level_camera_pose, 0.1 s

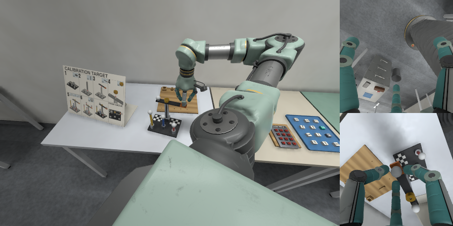R 76 444 480, 3 100 -1, -95 3 -33, 32, tips 0 -25 147, 20 12 147, -21 11 146. L -430 217 -139, 0 100 0, 52 0 86, 142, tips 0 82 147, 71 -41 147, -71 -41 147. Base. Head -59 48. Camera 647, 0 75 66, 100 0 0
R519611370503600499405503467032t500500500i500500500m500500500 L393554215500600500552500586142t500500500i500500500m500500500 B500500500 E500500

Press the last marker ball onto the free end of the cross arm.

R519601369503600499405503467074t500476499i521512499m478513500
